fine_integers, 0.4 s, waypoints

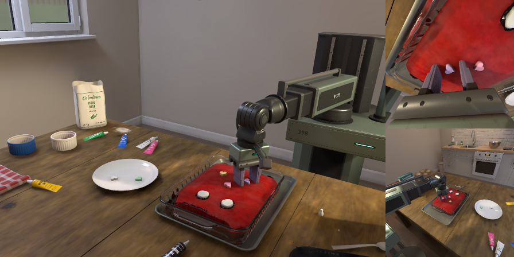R 537 -130 61, 0 0 -100, 82 -57 0, 40. Camera 1282 133 495, -80 -48 -35, -52 85 3
53686,-13024,6084,-27844,-14516,28,3985

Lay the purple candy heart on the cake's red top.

53690,-13020,9685,-27842,-14516,29,3985
